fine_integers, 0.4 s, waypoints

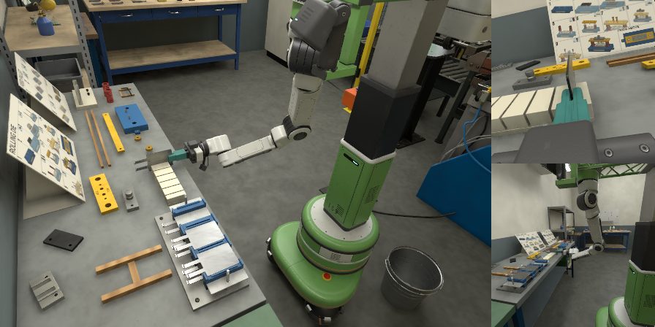R 695 -307 52, 100 -1 0, -1 -100 0, 3. Base. Camera 976 741 841, -41 -68 -61, -87 48 5
69534,-30737,5196,22235,-177,22127,254,0,0,0

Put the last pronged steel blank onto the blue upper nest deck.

69457,-29159,12837,22737,-1559,22767,7,-4,14,2
